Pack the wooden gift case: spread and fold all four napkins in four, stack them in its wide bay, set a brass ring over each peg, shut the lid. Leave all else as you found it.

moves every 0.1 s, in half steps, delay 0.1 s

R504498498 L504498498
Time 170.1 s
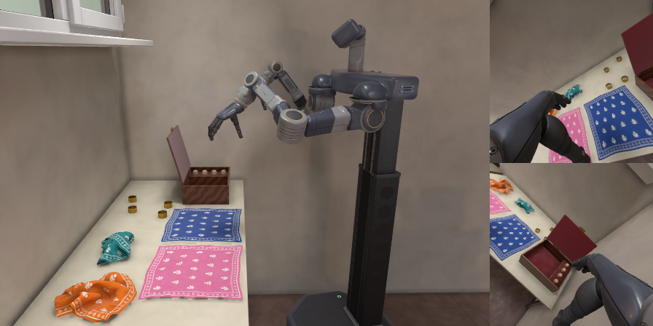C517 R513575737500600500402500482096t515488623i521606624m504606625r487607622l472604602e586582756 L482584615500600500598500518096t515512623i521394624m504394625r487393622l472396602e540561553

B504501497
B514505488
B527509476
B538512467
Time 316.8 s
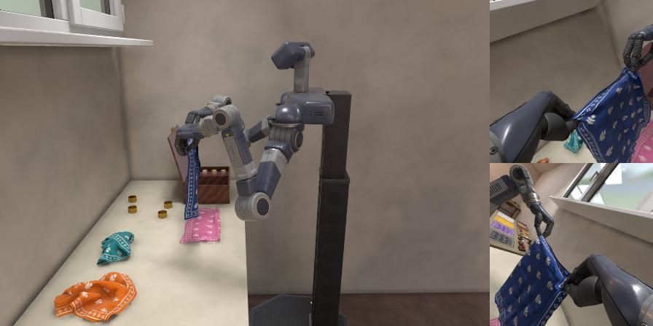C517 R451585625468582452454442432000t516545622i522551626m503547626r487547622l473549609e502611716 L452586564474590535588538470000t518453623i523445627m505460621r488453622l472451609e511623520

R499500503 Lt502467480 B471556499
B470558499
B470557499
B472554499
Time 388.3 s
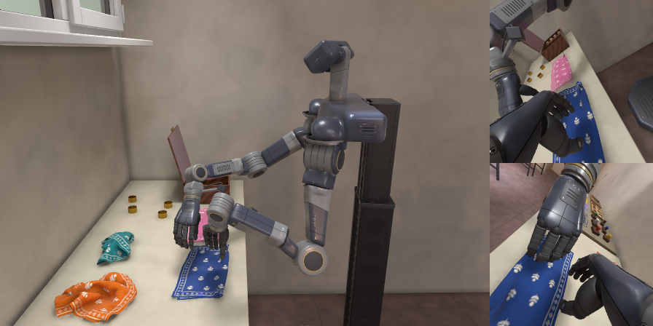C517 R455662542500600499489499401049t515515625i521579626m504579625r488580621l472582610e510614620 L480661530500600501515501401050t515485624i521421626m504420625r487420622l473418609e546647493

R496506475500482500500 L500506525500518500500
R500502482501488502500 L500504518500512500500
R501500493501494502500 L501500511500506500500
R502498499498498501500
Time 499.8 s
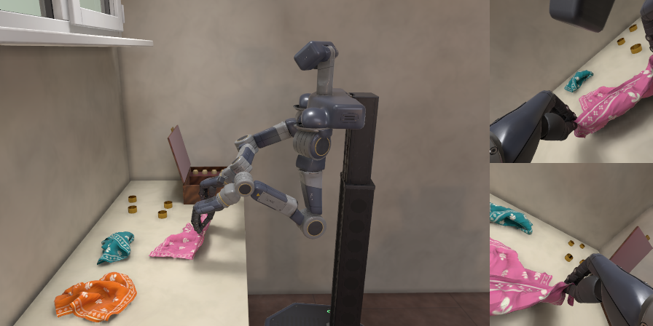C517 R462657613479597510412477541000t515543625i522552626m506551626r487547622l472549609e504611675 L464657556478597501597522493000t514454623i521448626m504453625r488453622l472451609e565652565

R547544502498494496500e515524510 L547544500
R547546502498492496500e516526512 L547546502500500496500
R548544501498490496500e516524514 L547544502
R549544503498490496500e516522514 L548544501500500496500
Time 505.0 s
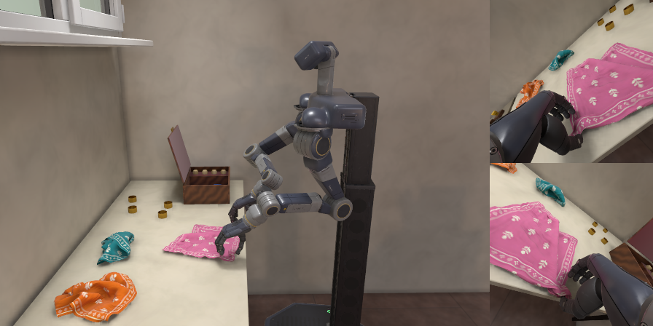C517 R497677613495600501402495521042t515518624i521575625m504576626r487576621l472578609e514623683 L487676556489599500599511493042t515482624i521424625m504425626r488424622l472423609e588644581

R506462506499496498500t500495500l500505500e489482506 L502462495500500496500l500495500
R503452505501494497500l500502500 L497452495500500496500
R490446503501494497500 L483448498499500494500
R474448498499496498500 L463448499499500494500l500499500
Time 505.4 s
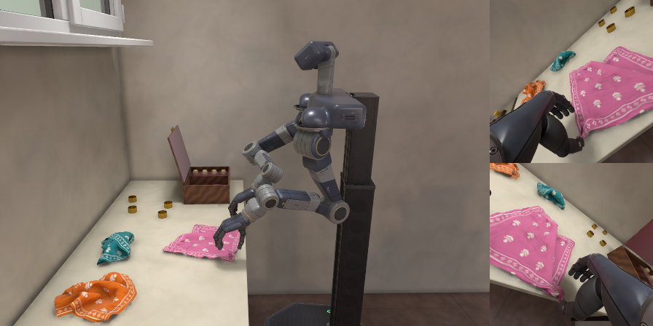C517 R497669613496600501402496518052t515513624i521580625m504581626r487581621l472583609e511619685 L487669555493600500599507493051t515486624i521420625m504420626r488419621l472418609e581648576

R458460498499496498500 L446458501500502496500
R451472497501496497500e486474508 L437472502500504496500
R446488497501496497500e488476507 L433486502
R446498493499496498500e491482505 L431498503501504497500
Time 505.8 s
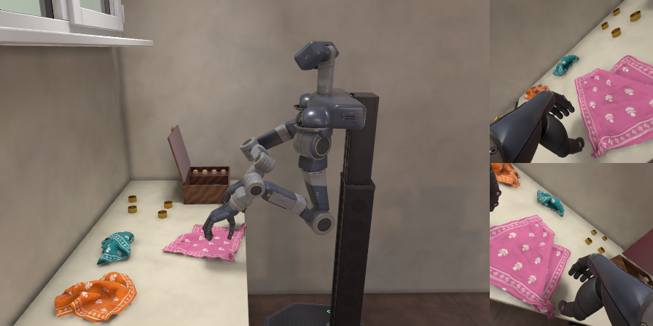C517 R488661613498600501401498515052t515513624i521580625m504581626r487581621l473583609e509614686 L475661555497600500600503491052t515487624i521420625m504420626r488419621l472417609e563652563

R451508492498496501500e495490503 L438508503501504497500
R458512493498496501500 L450512504499504498500
R468514495500496500500 L463514504
R479510495 L476510502
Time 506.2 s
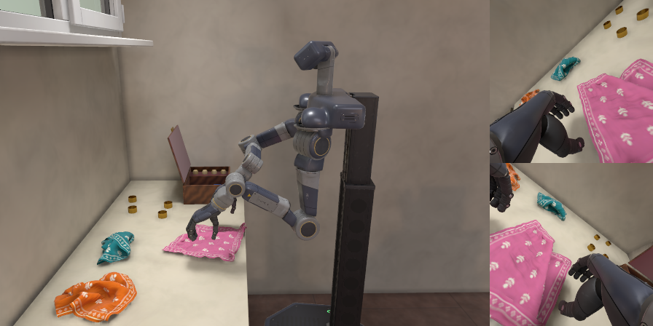C517 R477663611499600500401499512052t515513624i521580625m504581626r487581621l473583609e508613686 L462663556499600500599501488052t515487624i521420625m504420626r488419621l472417609e553652557

R492506498 L489506501
hold
L503498501500502500500
hold
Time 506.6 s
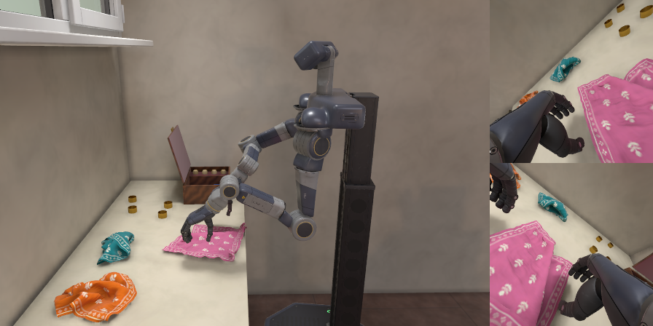C517 R475664610499600500401499512052t515513624i521580625m504581626r487581621l473583609e508613686 L459664556499600500599501488052t515487624i521420625m504420626r488419621l472417609e552652557

R501498502
Rt500501500m500499500r500498500l500497500 Lt500501500i500498500m500499500r500499500l500499500
R505502502t500507500i500497500m500498500 L502502504
R513506502500498500500t500502500i500498500m500497500l500498500 L502506508501504502500
R520512503500494500500t500509499i500495500m500497499 L503512510500508500500
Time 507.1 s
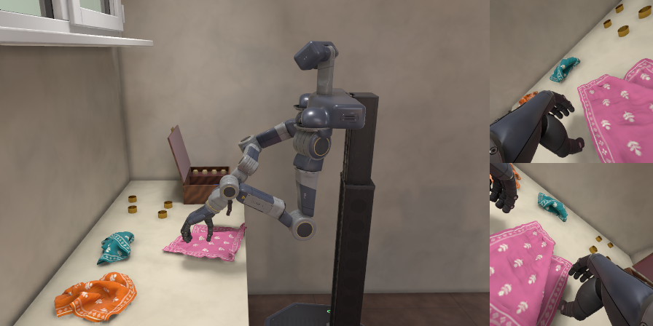C517 R476665611499600500401499512048t515516624i521579625m504579626r487579621l473580609e508613686 L459665556499600500599501487054t515487624i521419625m504419626r488418621l472416609e552652557

R524516503500494500500t500499500i500499500m500499500 L504516512500510500500
R526522502500494500500 L503522514500510500500
R526526502498492501500e507508510 L503526514500512500500
R524530503498492501500e507506510 L502530512500510500500
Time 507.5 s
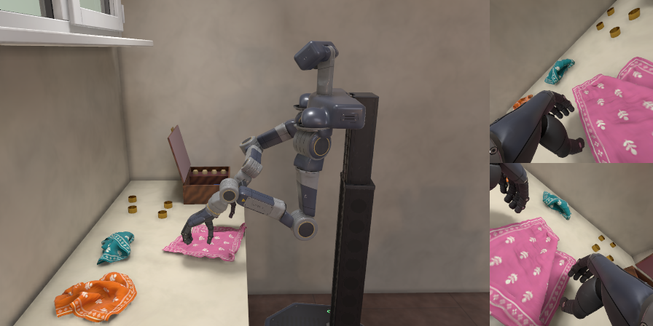C517 R480669611499600500400499507045t515517624i521577625m504578625r487579621l472580609e510616688 L459669559499600500598501480054t515488624i521419625m504419626r488418621l472416609e554653558

R521534505500496500500t500499500i500501500 L501532511500508500500
R515536503500498500500 L502534508
R507536501500498500500 L502536504
R503534501 L503534501501502502500
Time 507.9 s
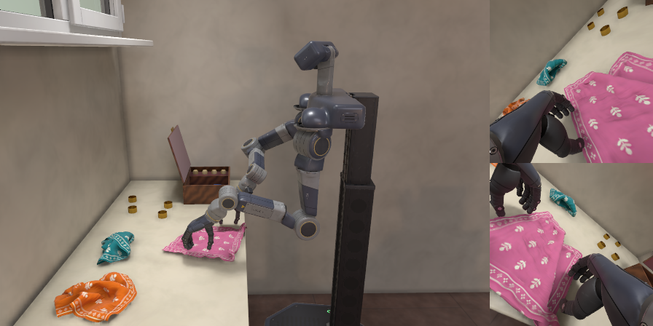C517 R484677611499600500400499503047t515516624i521578625m504578626r487579621l472580609e512618689 L459677561499600500597501475054t515488624i521418625m504419626r488418621l472416609e556653559

R503530501 L503528501
R503522501 L503522501
R503514501 L502514499
L502506499
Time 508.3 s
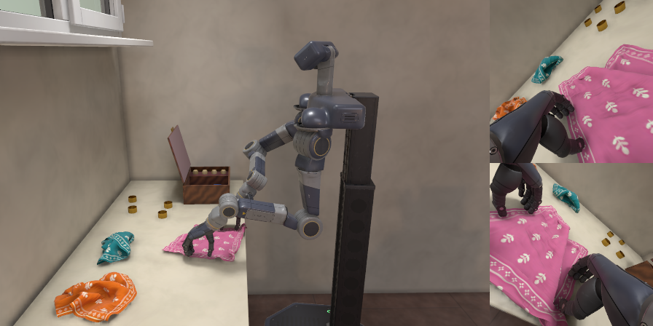C517 R484682611499600500400499503047t515516624i521578625m504578625r487579621l472580609e514620689 L459682561498600501597502474054t515488624i521418625m504419626r488418621l472416609e558653560

hold
hold
Rt500504500i500496500m500495500r500496500l500495500 Lt500496500i500504500m500504500r500504500l500505500
Ri500495500r500495500l500494500 Lt500495500i500505500m500505500r500505500
Rm500495500 Li500505500m500505500l500505500
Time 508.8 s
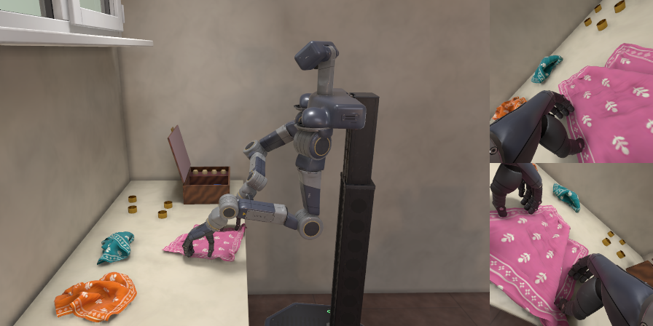C517 R484682611499600499400499503045t515516624i521576625m504576625r487577621l472578609e514621689 L459682561499600500597502474052t515488624i521420625m504420626r488420622l472419609e558653560

Rt500505500i500496500m500495500r500495500l500495500 Lt500495500i500505500m500505500r500505500l500505500
Ri500496500m500495500r500495500l500495500 Lt500495500i500505500m500505500r500505500l500506500
Ri500496500m500495500r500495500l500495500 Li500505500m500505500r500505500l500505500
Rt501500500i500496500m500495500r500495500l500495500 Lt500499500i500505500m500505500r500505500l500505500
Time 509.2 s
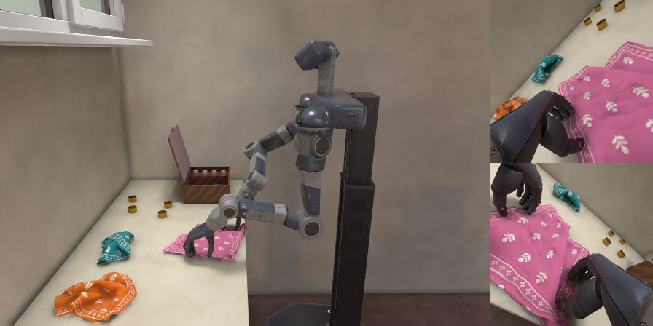C517 R484682611499600499400499503037t515518624i521570625m504569625r487570621l472571609e514621689 L460682561499600500597501474044t515486624i521427625m504427625r488427622l472426609e558653560

Ri500496500m500495500r500495500l500495500 Li500505500m500505500r500505500l500505500
Ri500496500m500495500r500495500l500495500 Li500505500m500505500r500505500l500505500
Ri500496500m500495500r500495500l500495500 Li500505500m500505500r500505500l500505500
Rt500501500i500496500m500495500r500495500l500495500 Lt500499500i500505500m500505500r500505500l500505500
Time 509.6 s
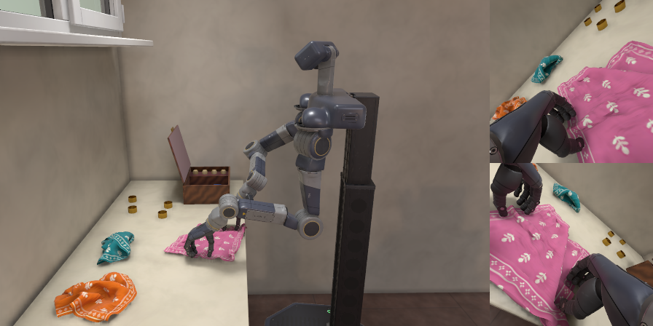C517 R484682611499600499400499503033t515517624i521566625m504564625r487565622l472565609e514621689 L459682561499600500597501474040t515487624i521433625m504432625r488432622l472431609e558653560

Ri500496500m500495500r500495500l500495500 Li500505500m500505500r500505500l500505500
Ri500496500m500495500r500495500l500495500 Li500505500m500505500r500505500l500505500
Ri500496500m500495500r500495500l500495500 Li500505500m500505500r500505500l500505500
Ri500495500m500495500r500495500l500495500 Li500505500m500505500r500505500l500505500
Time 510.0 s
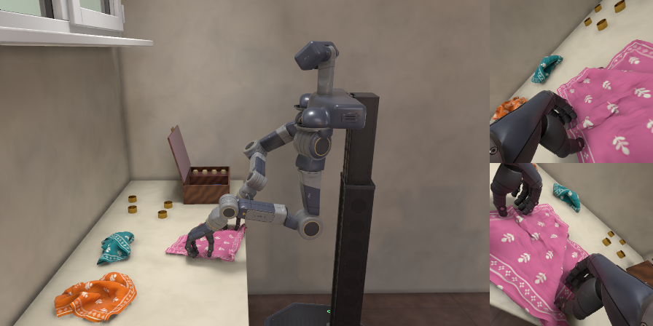C517 R484682611499600499400499503027t515517624i521560625m504558625r487558622l472558609e514621689 L459682561499600500597501474033t515487624i521439626m504439625r488439622l472438609e558653560

Ri500495500m500495500r500495500l500495500 Li500506500m500505500r500505500l500505500
Ri500495500m500495500r500495500l501495500 Li500506500m500505500r500505500l501505500
Ri500495500m500495500r500495500l501495500 Li500506500m500505500r500505500l501505500
Ri500495500m500495500r501494500l501495500 Li500507500m500505500r500505500l500505500
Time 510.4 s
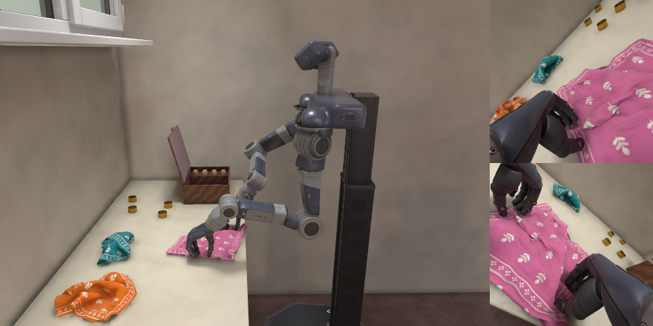C517 R484682611499600499400499503022t515517624i521555625m504552625r487553622l472553609e514621689 L459682561498600501597502474028t515487624i521444626m504444625r488445622l472444609e558653560

Ri500495500m500495500r501495500 Li500507499m500505500r500505500l500505500
Ri500495499l500498500 L503506501499500498500i500507498m500505500r500505500l500505500
Rt500507500i500497499m500499500 Lm500505500r500505500
Rt501523496i500492497m500497498 Lt500486499i499504499m500501499
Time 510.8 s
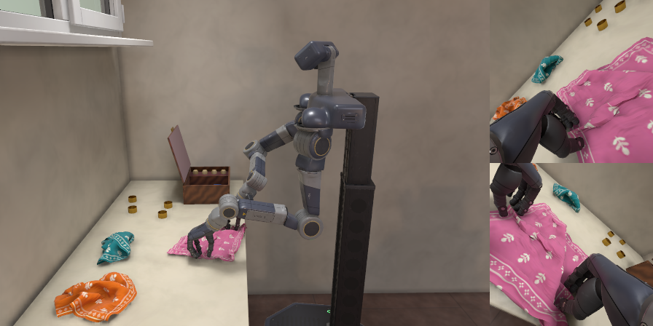C517 R484682611499600499400499503016t515517624i521549625m504547625r488547622l473549609e514621689 L459682561499600500597501474020t515486624i521452625m504450625r488451622l472450609e558653560

Rt503537490i499486494m501493496 Lt502469494i498510496m500504497
Rt505544482i498480490m501489494 Lt504456486i497517491m500508495
R500502500i498481490 Lt505458483i498519489m501511495
Rt504534484i498479489 Li498517490m501510496
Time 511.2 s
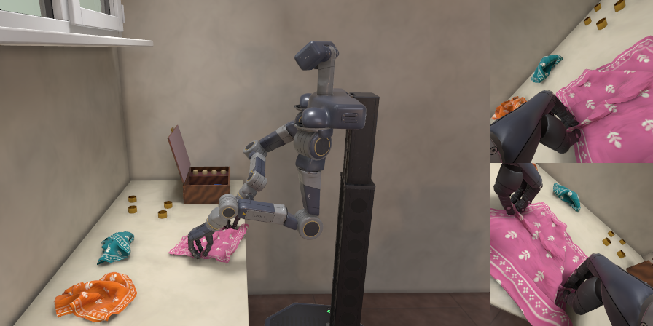C517 R484683611499600500400499503000t515533623i520546624m505544624r488547622l473549609e514621689 L459683561499600500597501474000t515470623i520457623m504456622r488453622l472451609e558653560

Lt504464484m502507497
Rt504535483
Lt504464483
Lt504464483
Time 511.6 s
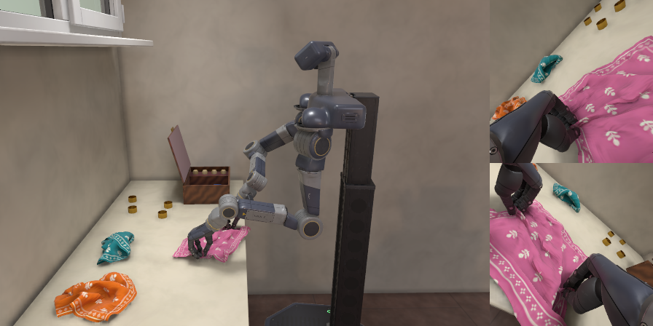C517 R484683611499600500400499503000t516534623i521546624m505544624r488547622l473549609e514621689 L459683561499600500597501474000t516468623i521455624m504458623r488453622l472451609e558653560

hold
hold
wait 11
R500492504e494490501 L504492498
R499480507501500502500 L504480498500498500500
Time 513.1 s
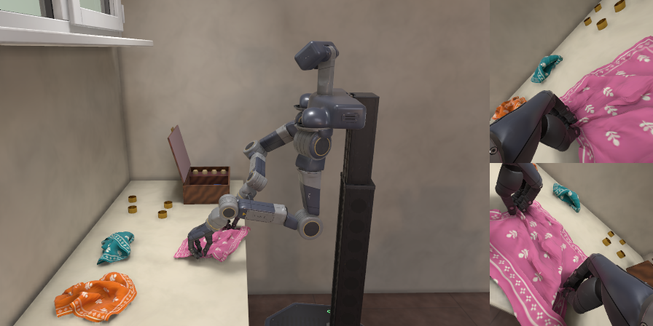C517 R484682612499600500400499503000t516534623i521546624m505544624r488547622l473549609e513620689 L460682561499600500597501474000t516468623i521454624m504459622r488453622l472451609e558653560

R498464508t504535483 L503464496499496503500
R497450511501500502500 L504450495
R494440514500500504500 L505438493502496504500
R488434516500500504500e489470517 L504432491502494504500t504465483
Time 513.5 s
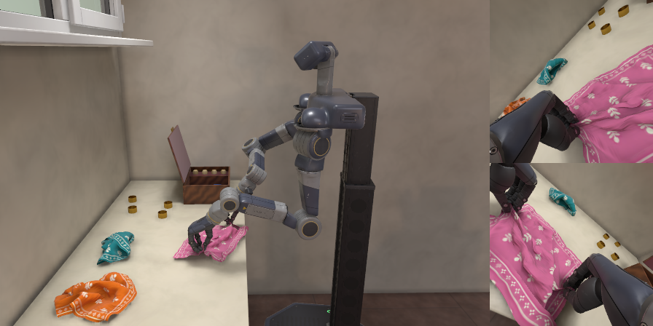C517 R483672614497600500400497503000t516535623i521547624m505545624r488547622l473549609e512616692 L460672560497600500597503477000t516467623i521454624m504458622r488453622l472451609e556653559

R482432517500500504500e487466518 L502432490501492506500
R477434517501500506500e487466518 L499436489501492506500
R473438517500498509500e492470518 L498438488502492508500
R468440517500498509500e493470517 L496438488502492508500
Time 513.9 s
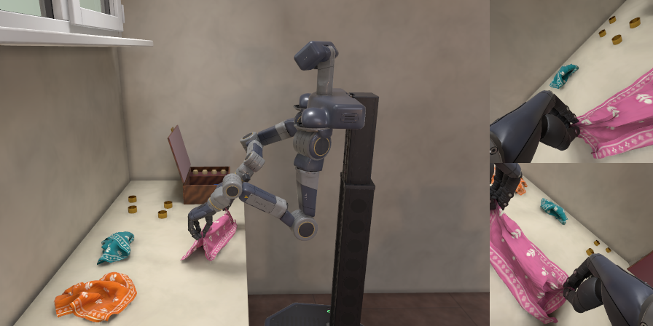C517 R477658617492600500400492502000t516535623i521547625m505545624r488547622l473549609e509609696 L459658557492600501598508483000t516466623i521453624m504458622r488453622l472451609e552652557

R463442515500498509500e493468517 L495442491500492509500
R461444512501498511500e493470513 L492444493501492511500
R459446508499498512500e494474510 L488444495501490511500
R456446507499498512500e493472508 L486446496501490511500
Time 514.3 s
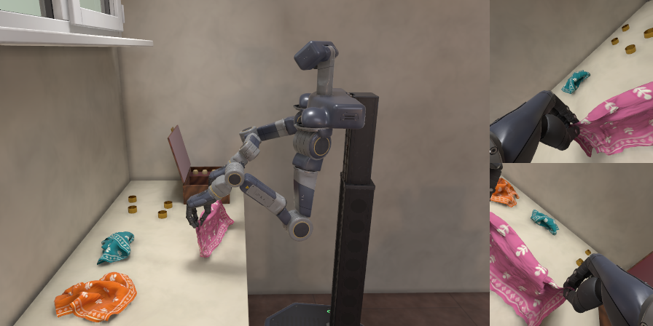C517 R468646620485599500401485501000t516535623i521547624m505545624r488547622l473549609e508603699 L457646555484599501598516490000t516466623i521453624m504458622r488453622l472451609e546651554

R452448508501498511500e492472506 L483450498501492511500
R451452506499496512500e494472506 L478452496501492511500
R447458503499496512500 L471456497501492511500e464488479
R443462503499498512500 L468462499501492511500
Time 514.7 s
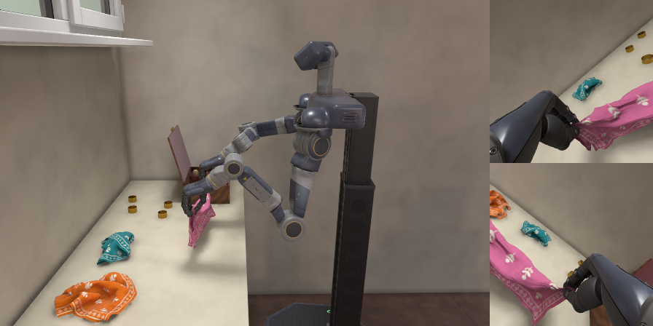C517 R456635621477597500403477499000t516535623i521547624m505545624r488547622l473549609e506597700 L451635555477597501597523496000t515466623i521453625m504458622r488453622l472451609e539649551

R440472503499498512500 L463472499499494512500
R437480502499500512500 L459482499499496512500
R435486501499500512500e493490490 L453488500499496512500
R433490502499500512500e493490490 L447490499501496511500
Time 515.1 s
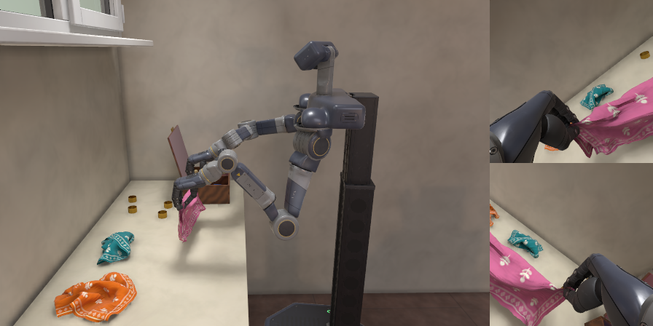C517 R442631621469595500405469498000t515535623i521547624m505545624r488547622l473549609e505594698 L441631554469595500595531500000t515466623i521453625m504458623r488453622l472451609e534647549

R433492502499500512500e492496486 L444492501501496511500
R435494501499500512500e492496486 L441492500499498512500
R441494500498500510500 L445494500498498510500
R448496501499500507500 L452496499499498507500
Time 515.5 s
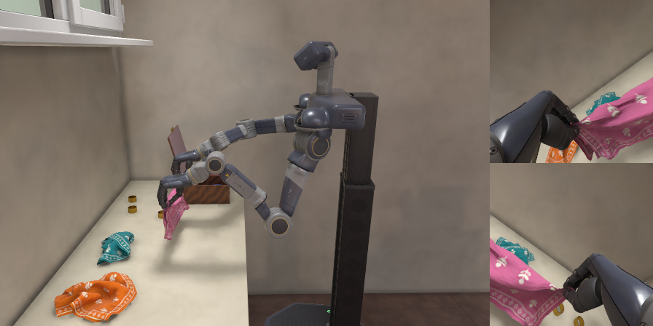C517 R427629621462593499407462498000t515535623i521547624m505545624r488547622l473549609e503593695 L428629554462593499593538501000t515466623i521453625m504458623r488453622l472451609e528645548

R462498502499500507500 L464496501501500506500
R476498502 L476498502501500506500
R489498501 L489498501
hold
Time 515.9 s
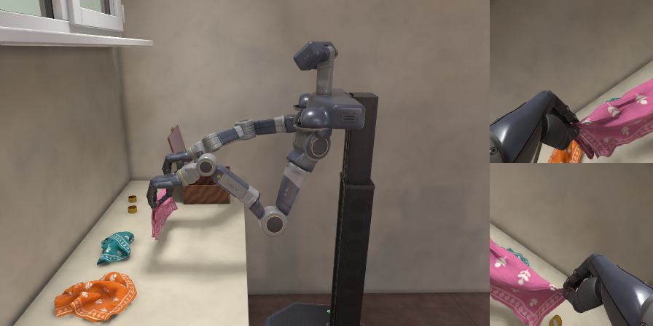C517 R420629621460592499409460498000t515535623i521547624m505545624r488547622l473549609e502594693 L422629554459591499591541502000t515466623i521453625m504458623r488453622l472451609e525643548

hold
hold
R503498501
hold
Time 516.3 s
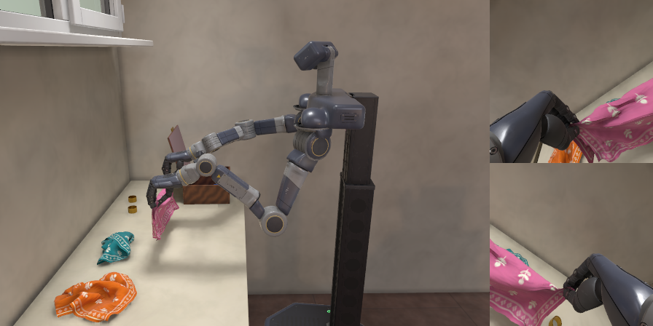C517 R420629621460591499409460498000t515535623i521547624m505545624r488547622l473549609e503594693 L422629554459591499591541502000t515466623i521453625m504458623r488453622l472451609e525644548

hold
R507506501 L507506501
R513516500 L513516500
R523528501 L523526501
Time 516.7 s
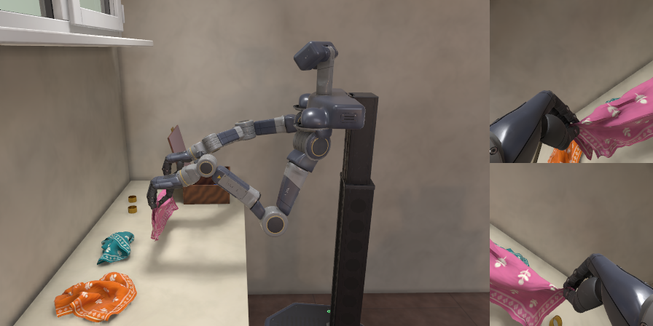C517 R421631621459591499409459498000t515535623i521547624m505545624r488547622l473549609e503595693 L423631554459591499591541502000t515466623i521453625m504458623r488453622l472451609e527645548

R533534503e509518509 L532532501
R545534503e511518512 L544534501499500498500
R553534501501500497500e512520514 L553534501
R557534501e514524513 L557532501500500496500
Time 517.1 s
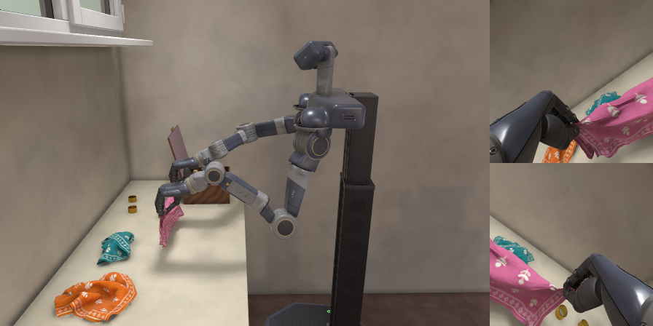C517 R430639621460592499408460498000t515535623i521547624m505545624r488547622l473549609e505599696 L431639554460592499591540502000t515466623i521453625m504458623r488453622l472451609e538649552

R558532503501500497500e515524515 L557532501
R558532503501500497500e516526514 L558532503
R557532501e515524510 L558532503499500498500
R557534501499500498500e515520510 L557532501500500496500
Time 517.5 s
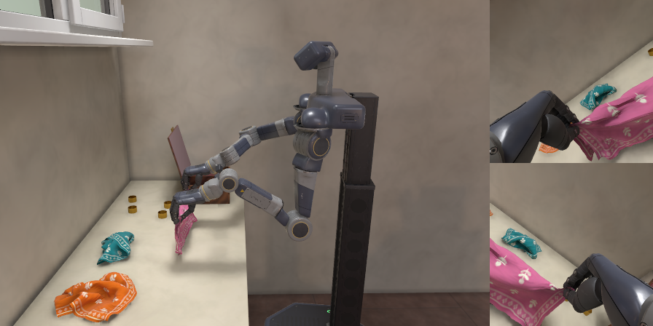C517 R442646622461592499408461498000t515535623i521547624m505545624r488547622l473549609e509605699 L444646554461592499592539502000t515466623i521453625m504458623r488453622l472451609e552652557

R556536502500500496500e515524508 L555536500
R553538501e516526505 L552538499501500497500
R550540500500500496500e516526505 L551542502500500496500
R548542501500500496500e515524503 L548542501500500496500
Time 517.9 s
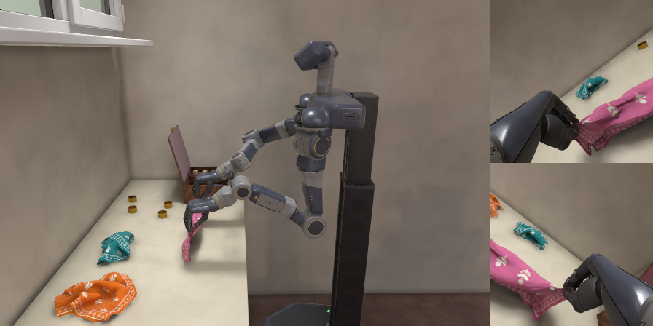C517 R454654622464593499407464498000t515535623i521547624m505545624r488547622l473549609e512610701 L455654554464593499593536502000t515466623i521453625m504458623r488453622l472451609e566652565

R548544501502500495500 L548544501500500496500
R547546502501500493500 L547546500499500494500
R546546501501500493500 L546546501501500493500
R546546501501500493500e516522500 L544546501501500493500
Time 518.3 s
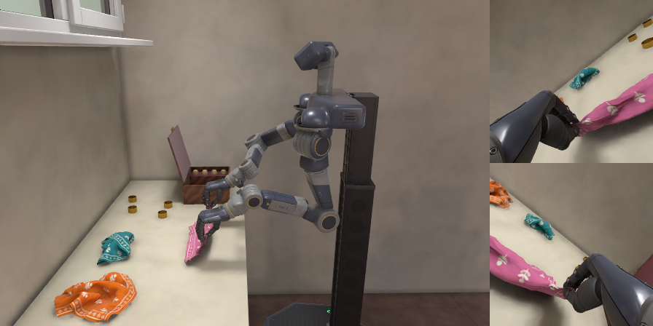C517 R465666622469595500405469498000t515535623i521547624m505545624r488547622l473549609e516616701 L467666555469595499595531502000t515466623i521453625m504458623r488453622l472451609e577650572

R546546501501500493500e514518501 L546546501499500494500
R541540501499500494500e513518500 L543540500499500494500
R537532501500500496500e512516501 L538534500501500493500
R530524500500500496500e509512500 L528524501
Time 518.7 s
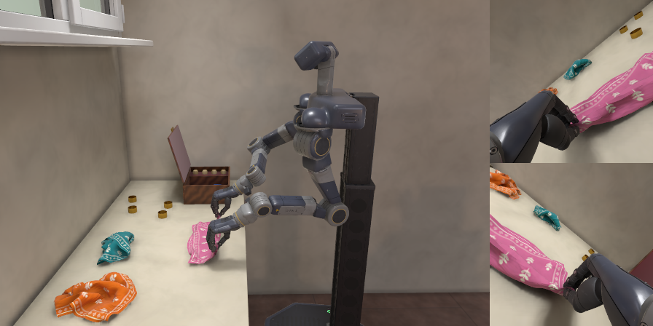C517 R473674622473596499404473498000t515535623i521547624m505545624r488547622l473549609e519620701 L474674555473596499596527502000t515466623i521453625m504458623r488453622l472451609e586646577

R521516500 L521516500501500497500
R512508501501500497500 L512508501499500498500
R504502500
hold
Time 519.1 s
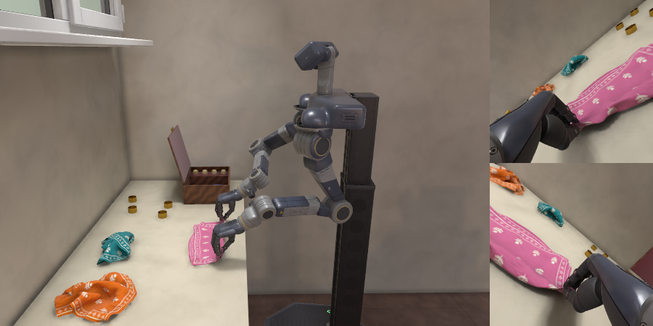C517 R475676623474597500403474498000t515535623i521547625m505545624r488547622l473549609e520621701 L477676555474597499597526502000t515466623i521453625m504458623r488453622l472451609e588645578

hold
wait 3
Le505500484
hold
R504500500 L504500500e505500484
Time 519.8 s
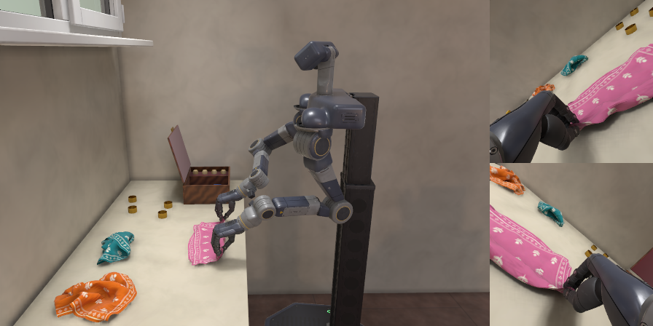C517 R475676623474597500403474498000t515535623i521547625m505545624r488547622l473549609e520621701 L477676555474597499597526502000t515466623i521453625m504458623r488453622l472451609e589645576

R505500502 L509500500501500497500
R505500502499500498500 L515500503
R506500503500500496500 L517500502500500496500
R506500503500500496500 L518500504500500496500
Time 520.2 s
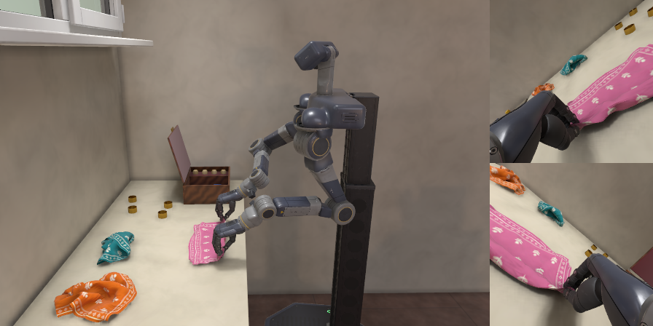C517 R476676623476597499403476498000t516535623i521547625m505545624r488547622l473549609e521621702 L479676555475597499597525502000t515466623i521453625m504458623r488453622l472451609e590645575

R506500503500500496500 L520500503500500496500
L517502502e513494495
R504500503501500497500 L514500501501500497500
L510500502
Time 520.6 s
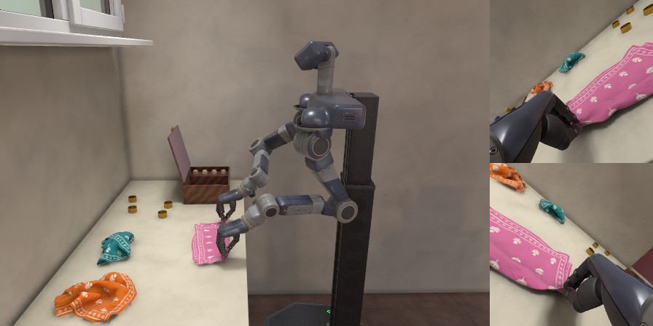C517 R477676623478598499402478498000t516535623i521547625m505545624r488547622l473549609e521621702 L482676556478598499598522502000t515466623i521453625m504458623r488453622l472451609e593643575

R503498501
hold
hold
Rt504534483 Lt504466484
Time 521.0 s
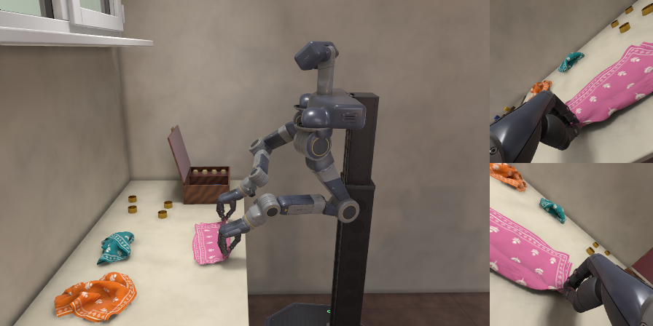C517 R477676624479598500402479498000t516535623i521547625m505545624r488547622l473549609e521621702 L483676556479598500598521502000t515466623i521453625m504458623r488453622l472451609e593643575

Rt504530486i497484491m500495496r499503500l499503500 Lt504470486i497516491m501502498r499497500l499498500
R502500499t501512496i499503500m499509500r499508500l498510501 Lt501487495i499500498m500490501r499489501l498492501
Rt500492501i500520502m499520501r499520502l499521501 Lt500507501i500482501m499476503r499479501l499481501
Rt499485502i500520501m498524502r500520500 Lt499514502i500478501m500474503r499479500l500479500
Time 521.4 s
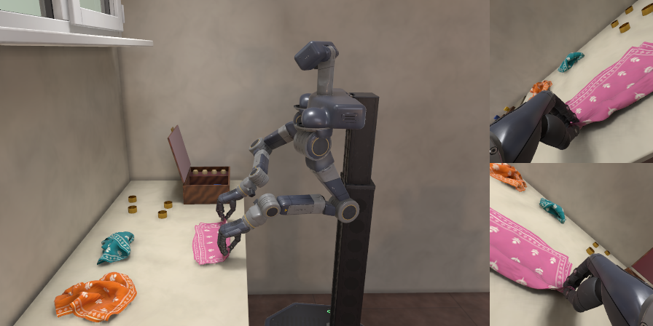C517 R477677624479598500402479498000t516538622i522551625m505550624r487552622l471555610e521621702 L483676556479598500598521502000t515463622i522450625m504452623r487447622l471446610e593643575

Rt499481503i499517499m499518501l501511499 Lt500519503i499477500m501479501r501485499
Rt499489501i499510499m500510500r501508499l501507499 Lt500510501i499489500m501491500
Rt500497500m500503499l501505499 Ll501496499
Rm500501500 Li500501500l501498500
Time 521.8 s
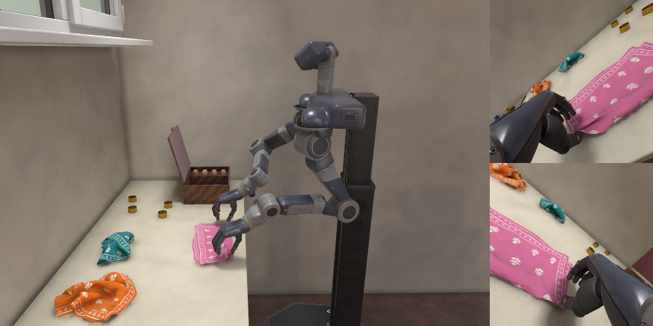C517 R477677624479598500402479498034t515522624i521570625m504571625r488570622l472571609e521621702 L483676556479598500598521502036t515478624i521427625m504429625r487429622l472428609e593643575

hold
hold
Ri501500500
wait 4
R503486501501498497500 L504486498499504498500
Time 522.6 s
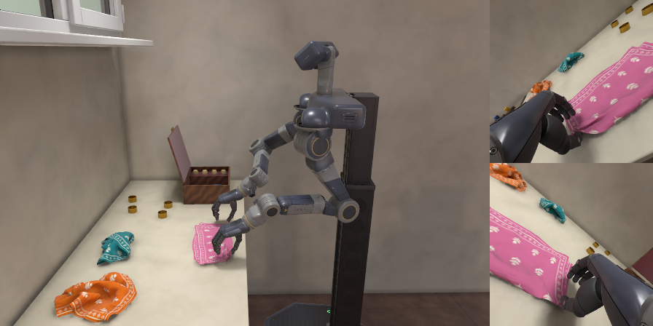C517 R477677624479598500402479498034t515522624i521572625m504572625r488572622l472574609e521621702 L483676556479598500598521502035t515478624i521428625m504428625r488428622l472426609e593643575

R504470503499494494500 L504470495499506494500
R503454505500488491500e490466524 L502454492500510491500
R501446506502484490500e486456525 L502448492499516489500
R496454500502476490500e489454526 L504454495499524489500
